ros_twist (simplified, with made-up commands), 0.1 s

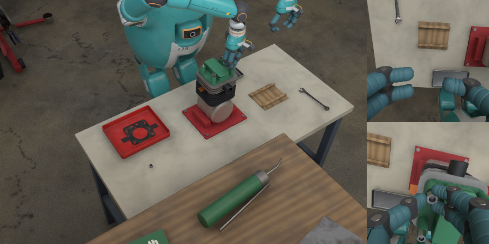R 435 -3 300, 0 0 -100, 25 -97 0, 4, tips 0 -10 145, 12 12 146, -12 10 146. L 423 248 351, 1 0 -100, -1 -100 0, 32, tips 0 25 129, 12 -24 130, -12 -24 130. Base. Camera 1367 -857 1374, -55 37 -75, 56 83 -1

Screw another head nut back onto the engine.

right_twist: {linear: {x: -0.002, y: -0.005, z: 0.000}, angular: {x: -0.03, y: 0.05, z: 2.08}}
right_gripper: {position: 0.011}
right_thumb: {thumb_x: 0.000, thumb_y: -0.016, thumb_z: 0.000}
right_index: {index_x: 0.000, index_y: 0.019, index_z: 0.001}
right_middle: {middle_x: 0.000, middle_y: 0.015, middle_z: 0.000}
left_twist: {linear: {x: 0.000, y: 0.000, z: 0.000}, angular: {x: 0.00, y: 0.00, z: 0.00}}
left_gripper: {position: 0.032}
left_thumb: {thumb_x: 0.000, thumb_y: 0.000, thumb_z: 0.000}
left_index: {index_x: 0.000, index_y: 0.000, index_z: 0.000}
left_middle: {middle_x: 0.000, middle_y: 0.000, middle_z: 0.000}
cmd_vel: {linear: {x: 0.000, y: 0.000}, angular: {z: 0.00}}
